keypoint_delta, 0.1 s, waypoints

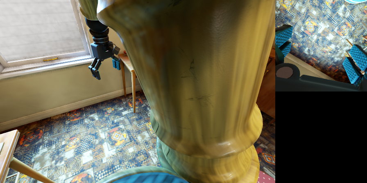R -152 301 506, 0 100 0, -67 0 -74, 111. Base. Head -46 40. Camera 1378, 0 64 77, 100 0 0

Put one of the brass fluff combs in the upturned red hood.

R499500499501499502502502501 B504500502 E503500
